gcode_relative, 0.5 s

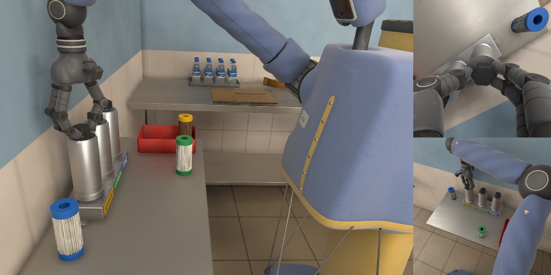R 786 77 234, 0 0 -100, 66 75 0, 30, tips 0 -27 176, 15 25 177, -15 25 177. Base. Camera 583 807 511, -13 -91 -39, -99 12 5

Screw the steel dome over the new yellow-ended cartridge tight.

G91 G1 X-0.2 Y-0.3 Z-0.7 A0.0 B-0.7 C-50.6 S14.9
M100 (thumb) 0.0 -9.4 4.8
M100 (index) 0.0 5.7 2.9
M100 (middle) 0.0 6.6 2.8
